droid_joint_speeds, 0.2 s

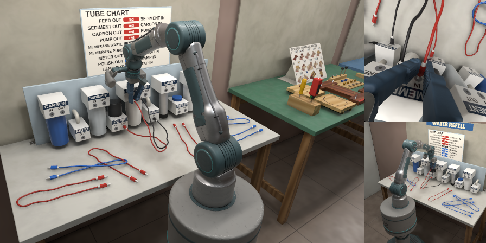R joints -16 26 91 0 55 1, 610 162 208, 13 4 -99, -25 97 0, 11. Torso joints 96. Base. Camera -626 431 796, 80 -35 -49, -37 -93 6

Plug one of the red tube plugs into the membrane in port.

[0.01, 0.08, -0.13, 0.00, 0.05, -0.01, 0.98, 0.000, 0.000, 0.000, 0.00]
